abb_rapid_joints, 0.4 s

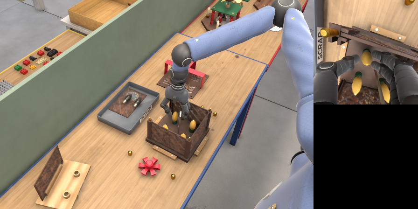R joints 116 51 -126 115 -69 8 -50, 686 -339 82, 0 1 -100, -94 -34 0, 28, tips 0 -26 176, 15 23 178, -15 25 178. Torso joints 635. Base. Camera 172 504 1161, 41 -56 -72, -79 -61 2
MoveAbsJ [115.6,50.5,-125.6,114.5,-69.2,8.4,-49.6], vmax, fine, tool0;
g_MoveTo 27.6;
Set_thumb [0.0,-26.2,176.4];
Set_index [15.2,23.0,177.8];
Set_middle [-15.2,24.9,178.5];
Set_torso [635.2];
Set_base [0.0,0.0,0.0];

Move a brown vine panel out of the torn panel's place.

MoveAbsJ [121.7,50.7,-124.4,115.0,-73.4,14.0,-49.7], vmax, fine, tool0;
g_MoveTo 31.3;
Set_thumb [0.0,-28.3,176.4];
Set_index [15.2,26.0,177.8];
Set_middle [-15.2,26.5,177.7];
Set_torso [636.3];
